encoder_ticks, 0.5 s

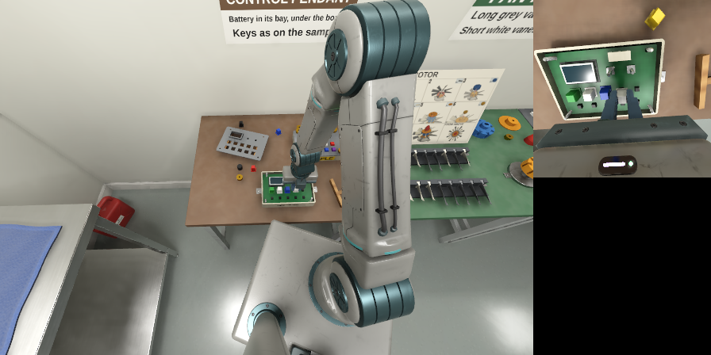R joints -32 37 1 135 -4 8 14, 352 185 56, 0 0 -100, 37 -93 0, 15. Torso joints 572. Base. Camera -16 172 785, 45 16 -88, 33 -94 0
1687,2474,2056,3581,2007,2140,2209,15,572,0,0,2048

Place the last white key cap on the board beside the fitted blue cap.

1685,2483,2055,3577,2007,2134,2210,11,572,0,0,2048
